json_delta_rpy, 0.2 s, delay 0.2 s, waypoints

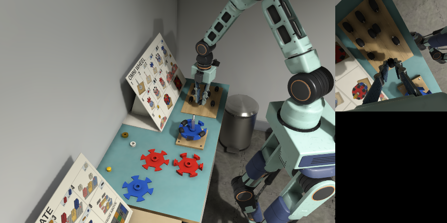R 300 -360 69, 0 0 -100, -75 66 0, 21. Base. Camera 603 796 996, -10 -76 -65, -99 12 0

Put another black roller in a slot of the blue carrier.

{"arm": {"position": {"x": 17.3, "y": 45.1, "z": 14.4}, "rotation": {"roll": 0.4, "pitch": -0.1, "yaw": -25.1}, "grip": 0.00}}
